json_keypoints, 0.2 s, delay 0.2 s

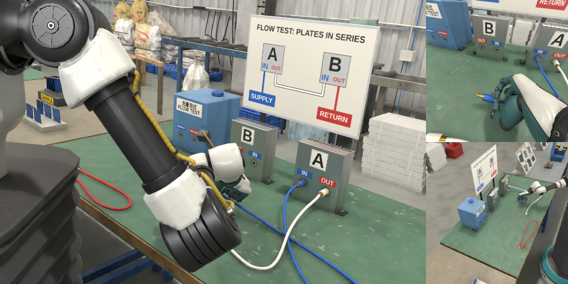R 440 -398 852, 33 38 -86, 74 -67 -2, 0, tips 18 35 106, 22 55 108, 6 45 62, -10 42 56, -22 42 51. Base. Camera -549 -423 1347, 94 5 -33, 8 -99 7
{"arm": {"points": [400.2, -443.8, 955.2, 432.4, -391.0, 851.9, 447.3, -404.4, 851.6], "thumb": [18.0, 35.2, 106.1], "index": [22.2, 54.6, 107.9], "middle": [6.4, 45.3, 62.4], "ring": [-10.3, 42.0, 55.9], "little": [-21.9, 41.6, 50.9]}, "base": [0.0, 0.0, 0.000]}

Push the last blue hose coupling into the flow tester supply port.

{"arm": {"points": [397.8, -432.7, 983.0, 443.6, -386.5, 881.6, 454.3, -403.4, 880.8], "thumb": [18.2, 42.6, 102.7], "index": [20.0, 47.2, 103.5], "middle": [6.4, 44.5, 62.8], "ring": [-10.6, 42.8, 55.7], "little": [-21.4, 41.4, 50.9]}}
